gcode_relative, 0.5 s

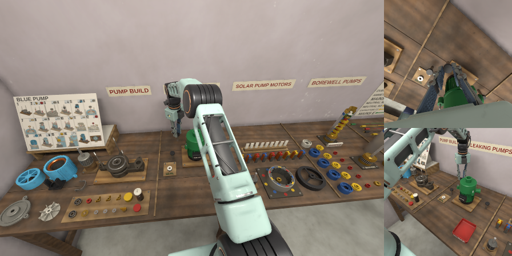R 686 76 142, -1 -1 -100, 70 -71 0, 25. Base. Camera 2 119 779, 73 -14 -66, -19 -98 0

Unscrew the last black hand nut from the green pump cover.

G91 G1 X0.3 Y3.0 Z-65.3 A-0.2 B-0.1 C-41.9 S20.1
